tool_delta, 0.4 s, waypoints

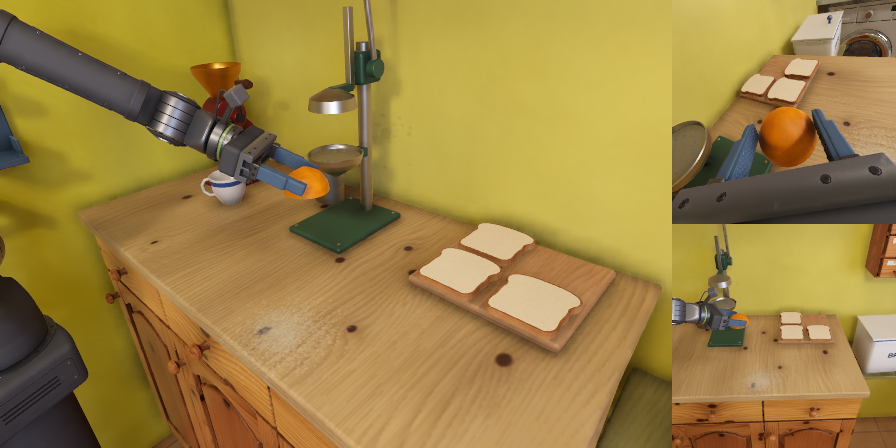R -64 248 627, 89 42 -18, -20 0 -98, 68. Camera 433, -3 47 88, 100 5 0

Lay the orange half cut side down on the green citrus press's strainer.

R485364413533500485498
